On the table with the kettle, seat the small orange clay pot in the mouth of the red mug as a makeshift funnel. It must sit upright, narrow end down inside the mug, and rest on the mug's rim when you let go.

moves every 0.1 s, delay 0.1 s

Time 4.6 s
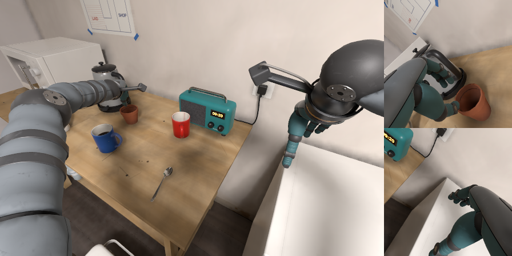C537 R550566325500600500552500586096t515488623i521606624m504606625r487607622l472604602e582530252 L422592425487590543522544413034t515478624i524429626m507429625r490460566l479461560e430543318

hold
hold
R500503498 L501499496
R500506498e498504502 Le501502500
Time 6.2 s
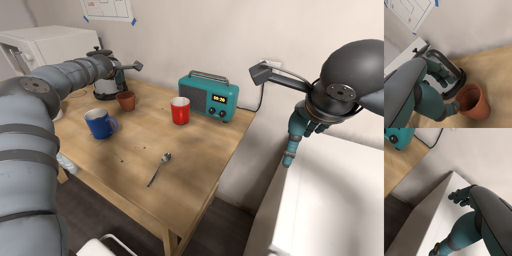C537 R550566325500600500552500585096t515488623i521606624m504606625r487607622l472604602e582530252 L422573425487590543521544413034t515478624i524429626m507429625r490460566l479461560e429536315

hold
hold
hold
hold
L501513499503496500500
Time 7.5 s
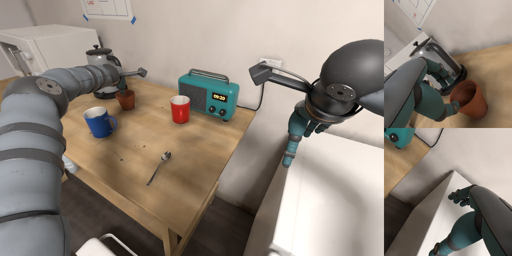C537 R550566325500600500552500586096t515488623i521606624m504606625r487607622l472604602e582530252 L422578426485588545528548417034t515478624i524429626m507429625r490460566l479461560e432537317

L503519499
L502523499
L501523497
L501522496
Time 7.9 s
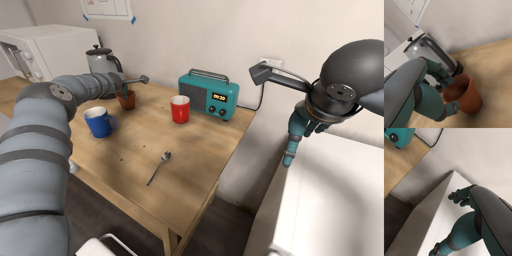C537 R550566325500600500552500585096t515488623i521606624m504606625r487607622l472604602e582530252 L422586427485588545528548417034t515478624i524429626m507429625r490460566l479461560e433540318

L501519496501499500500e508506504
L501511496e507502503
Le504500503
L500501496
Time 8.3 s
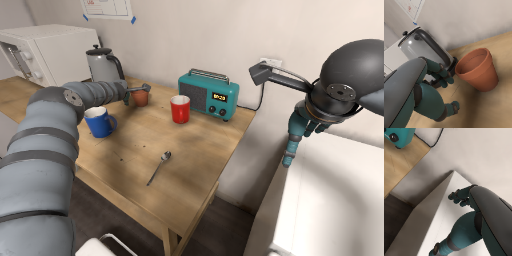C537 R550566325500600500552500586096t515488623i521606624m504606625r487607622l472604602e582530252 L423592427484588546529548417034t515478624i524429626m507429625r490460566l479461560e435543320

hold
hold
L501487496
L501473496500501500500
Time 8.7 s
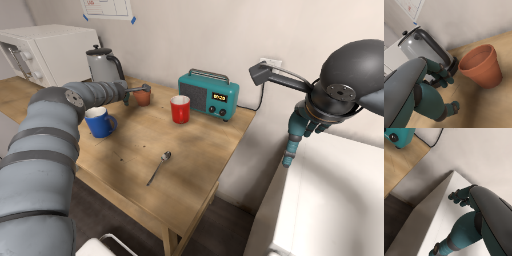C537 R550566325500600500552500586096t515488623i521606624m504606625r487607622l472604602e582530252 L422592427484588546529548417034t515478624i524429626m507429625r490460566l479461560e436543320

L501467496
L501470496
L501482496499500500500
L501494496
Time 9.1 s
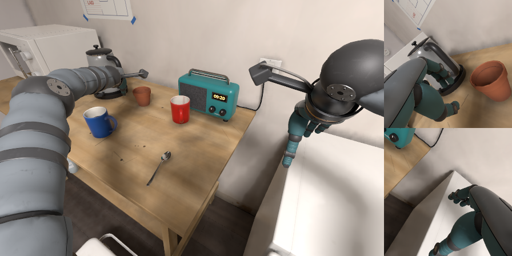C537 R550566325500600500552500586096t515488623i521606624m504606625r487607622l472604602e582530253 L422579427485588546528548417034t515478624i524429626m507429625r490460566l479461560e434537318

hold
hold
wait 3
Re497500501 Le502502500
R500500498e496502501 L501499497e502505500
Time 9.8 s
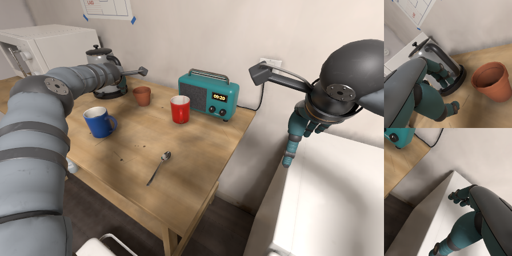C537 R550566325500600500552500586096t515488623i521606624m504606625r487607622l472604602e582530252 L422578427485588545528547416034t515478624i524429626m507429625r490460566l479461560e434537318

Re495505501 Le501508499
Re494507501 Le501510499
R500500499e493508501 Le501513499
Re492508501 Le502514499
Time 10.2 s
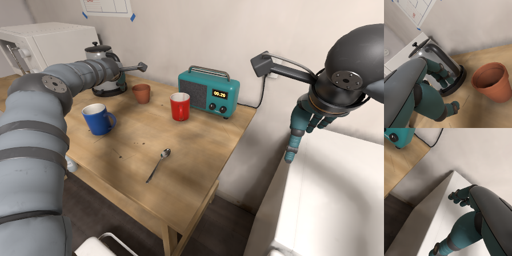C537 R550562325500600500552500586096t515488623i521606624m504606625r487607622l472604602e581528252 L422574427485588545528547417034t515478624i524429626m507429625r490460566l479461560e434536317

Re492509501 Le502514499
Re492509501 L501500496e503514500
Re492508501 Le504515500
R500501498e491509501 Le505516501
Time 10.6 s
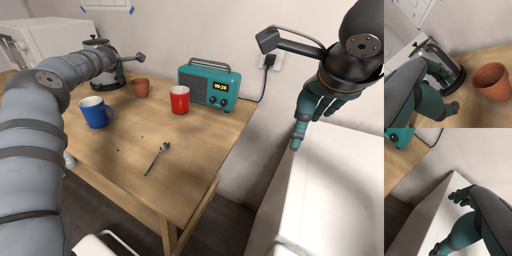C537 R550554325500600500552500586096t515488623i521606624m504606625r487607622l472604602e579525252 L422566427485588545528547417034t515478624i524429626m507429625r490460566l479461560e434534317

Re491509501 L501501496e506517501
Re491509501 Le507517502
R501501498e492507501 Le507514502
Re494504501
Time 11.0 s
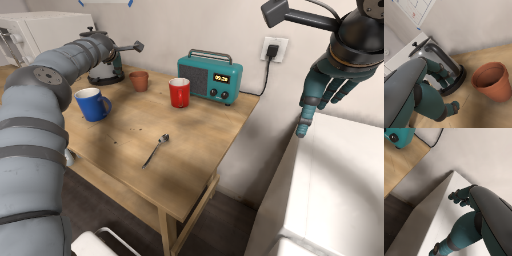C537 R550546325500600500552500586096t515488623i521606624m504606625r487607622l472604602e576521252 L422558427485588545528547417034t515478624i524429626m507429625r490460566l479461560e435533317

R500502498
hold
hold
hold
L515504502504503501500
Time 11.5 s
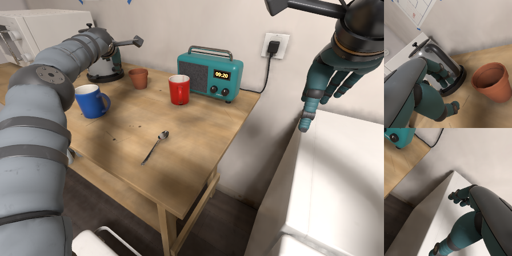C537 R550544325500600500552500586096t515488623i521606624m504606625r487607622l472604602e575520252 L423556427485588545528547417034t515478624i524429626m507429625r490460566l479461560e436533317

L529506509508505502500
L535507512509506503500
L532511511509506503500
L521521506508505502500
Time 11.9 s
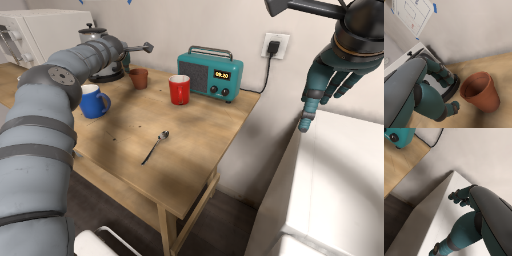C537 R550544325500600500552500586096t515488623i521606624m504606625r487607622l472604602e575520252 L432557432485583553522555420034t515478624i524429626m506429625r490460566l479461560e440533319

L510530500505504501500
L503530497
L501523496
L500513495
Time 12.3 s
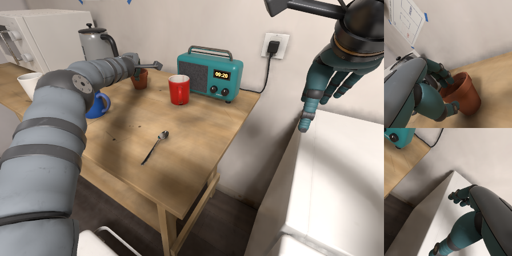C537 R550544325500600500552500586096t515488623i521606624m504606625r487607622l472604602e575520252 L438568435487579560515561423034t515478624i524429626m506429625r490460566l479461560e442536320

hold
hold
hold
hold
hold
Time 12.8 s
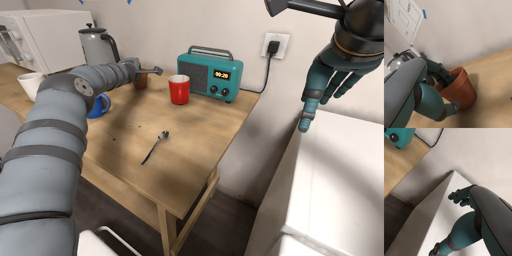C537 R550544325500600500552500586096t515488623i521606624m504606625r487607622l472604602e575520252 L438571434487579560516561423034t515478624i524429626m506429625r490460566l479461560e442537320

Lt500495500i500506500m500505500
hold
Li500506500m500505500
Lt500496500i500506500m500505500
Lt500496500i500506500m500505500
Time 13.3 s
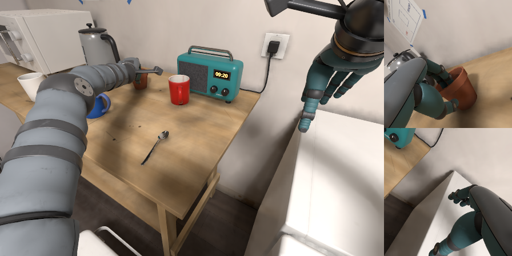C537 R550544325500600500552500586096t515488623i521606624m504606625r487607622l472604602e575520252 L438571434487579560516561423023t515473624i524436626m506434625r490460566l479461560e442537320

Lt500496500i500506500m500505500
L501501496t500496500i500501499m500505500
Lt500496500m500505500
Lt500496500m500505500
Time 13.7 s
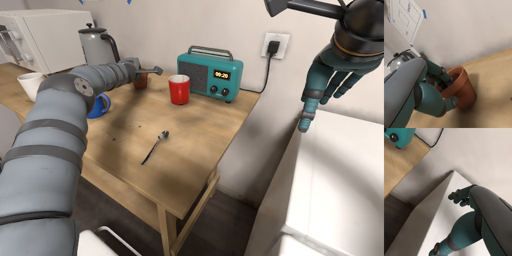C537 R550544325500600500552500586096t515488623i521606624m504606625r487607622l472604602e575520252 L438571435487579560516561423013t515468624i524440625m506440625r490460566l479461560e442537320

Lt500496500m500506500
Lt500496500i500499500m500500499
Lt500498500m500499499
Lt500496499i499501500m499504498r500500499l500500499
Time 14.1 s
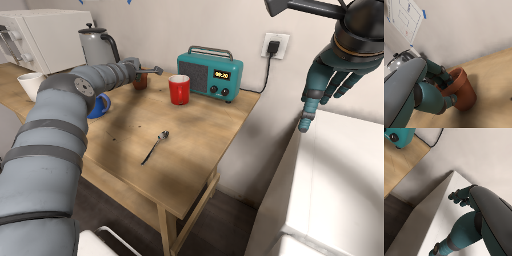C537 R550544325500600500552500586096t515488623i521606624m504606625r487607622l472604602e575520252 L438571435487579560516561423009t515464625i524439625m507443626r490460566l479461560e442537320

Lt500492497i499504499m499508498r500500497l500500497
Lt501487495i499506498m499509496
Lr500500497l501500497
L501495495t501491497i500503500m500506498r500500497l501499498
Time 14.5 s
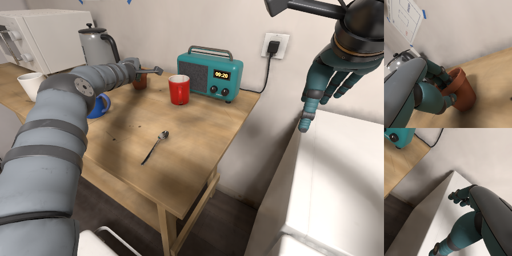C537 R550544325500600500552500586096t515488623i521606624m504606625r487607622l472604602e575520252 L438571435487579560516561423005t515463624i523441624m506445625r490460563l478460557e442537320

L501485493r500500497l501499498
L504472490500501500500i500503499r500500497l500500498
L507462486499503500500t500490497i499504498r500500497l500500498
L511458482499505500500t501488496i499505498m499507497l500500498
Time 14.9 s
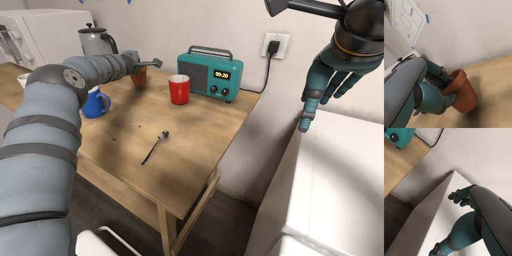C537 R550544325500600500552500586096t515488623i521606624m504606625r487607622l472604602e575520252 L439564433488579560516561422006t516463624i524441625m507445626r491460560l479460555e441533319

L515459479498507500500t501486495m499507496r500499498l500499498
L520463476497507500500m499508496l500499498
L526469474498507500500r499499499
L531476473498507500500m500507497r499499499l500499499
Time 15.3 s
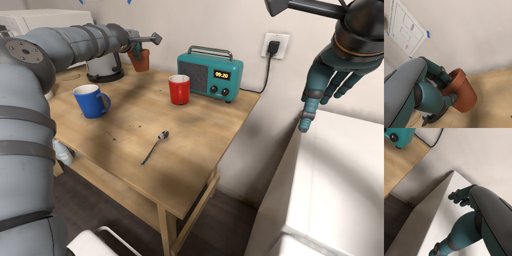C537 R550544325500600500552500586096t515488623i521606624m504606625r487607622l472604602e575520252 L446545425494581558508558419005t516463624i523441625m506445625r491459558l478459552e436522312

L535483473497507500500e496487488
L538490473497507500500e495494492
L539497473498507500500i499505498r500498499e497495494
L540503474498506500500e498498497
